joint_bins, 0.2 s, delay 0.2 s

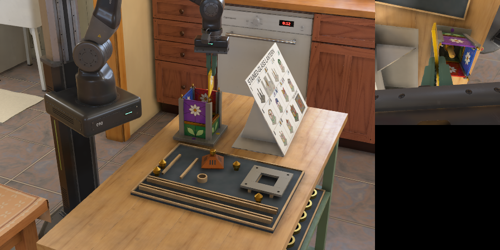R joints -39 26 92 0 62 92, 444 222 278, 0 -1 -100, -80 -60 0, 4. Torso joints 487. Base. Camera 1669 -990 958, -66 59 -46, 67 74 -1

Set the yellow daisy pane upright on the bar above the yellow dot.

122 132 131 128 121 143 1 128 128 128 128
